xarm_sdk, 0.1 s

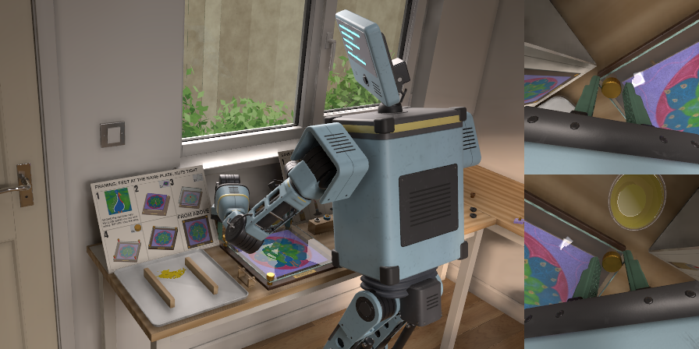R 480 -6 47, 1 0 -100, 69 -73 0, 34. L 479 276 47, 0 0 -100, -71 -70 0, 35. Base. Camera -1055 1233 1051, 75 -54 -38, -55 -83 8
right.set_servo_cartesian([480.2, -6.2, 47.1, 179.9, -0.5, 43.4])
right.set_gripper_position(262)
left.set_servo_cartesian([479.1, 275.9, 47.2, 179.9, 0.2, -45.3])
left.set_gripper_position(267)
base.move(0.0, 0.0, 0.0)

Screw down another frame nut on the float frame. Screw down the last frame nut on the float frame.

right.set_servo_cartesian([480.5, -6.3, 47.1, 179.9, -0.5, 40.2])
left.set_servo_cartesian([479.2, 275.6, 47.3, 179.9, 0.2, -48.4])
base.move(0.1, 0.0, 0.0)
